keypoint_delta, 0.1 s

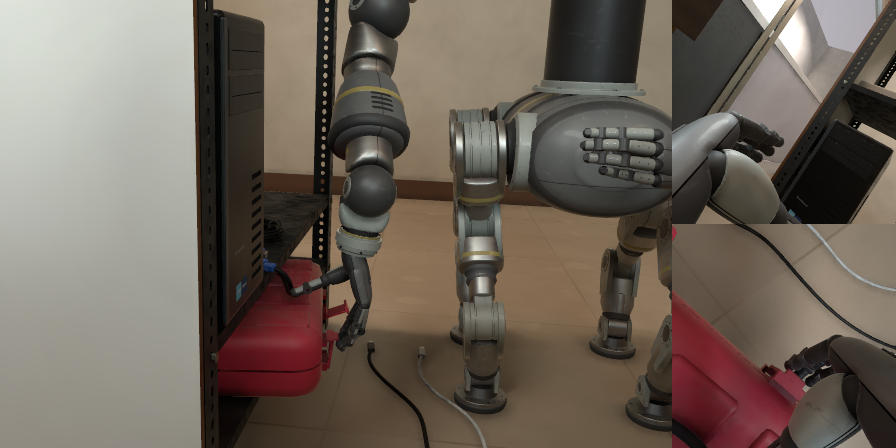R -13 365 935, -74 67 -3, 67 74 3, 81, tips 13 -10 103, 18 90 104, 3 90 105, -11 90 102, -24 88 86. L 309 90 798, -90 7 44, 44 29 85, 81, tips 13 10 103, 18 -89 104, 3 -89 105, -11 -90 102, -24 -88 86. Camera 623, 1 23 97, 100 -3 0

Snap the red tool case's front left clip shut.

R491497500511526499526510499i500498501 L500500500
